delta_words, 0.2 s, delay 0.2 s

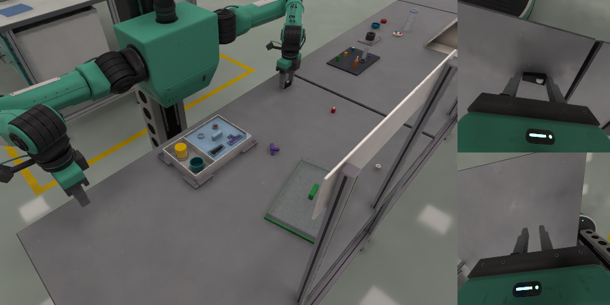R -360 565 422, 0 100 0, -70 0 71, 23. L 228 727 1133, 0 100 0, 68 0 73, 55. Base. Camera 749, -2 71 70, 100 3 0

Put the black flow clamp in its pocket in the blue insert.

R right 0 L down 1 close 6 B500500500
